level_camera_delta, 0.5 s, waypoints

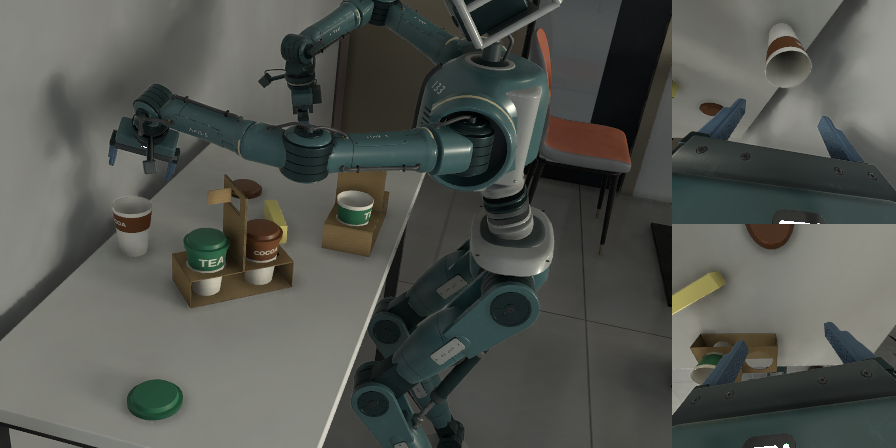R -8 723 1780, 15 99 7, -6 -6 100, 107. L -331 699 1467, -25 83 50, -97 -24 -8, 102. Base. Camera 900, 4 48 88, 100 -9 0

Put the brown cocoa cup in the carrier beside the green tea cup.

R413554515490575500500 L488523507498429474500
